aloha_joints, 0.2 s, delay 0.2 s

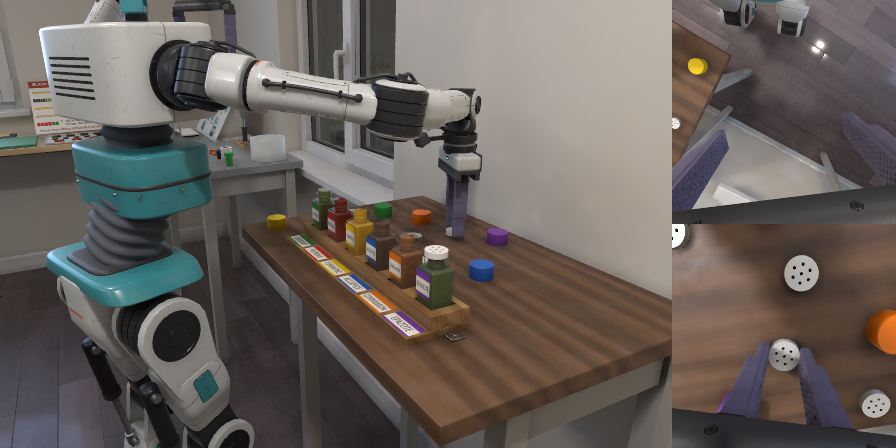R joints 70 63 -75 79 -98 86 -123, 496 -447 23, 0 0 -100, 66 75 0, 33. L joints 130 38 -85 109 -49 106 -84, 315 140 358, 0 0 -100, -30 95 0, 128. Torso joints 391. Base. Camera -469 -1007 412, 69 65 -33, 68 -73 -2
[2.276, 0.664, -1.481, 1.905, -0.849, 1.847, -1.464, 1.00, 1.229, 1.093, -1.310, 1.379, -1.715, 1.498, -2.153, 0.26, 0.391, 0.000, 0.000, 0.000]

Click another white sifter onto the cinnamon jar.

[2.275, 0.664, -1.481, 1.906, -0.849, 1.847, -1.464, 1.00, 1.231, 1.443, -1.248, 1.745, -1.614, 1.561, -2.234, 0.18, 0.391, 0.000, 0.000, 0.000]
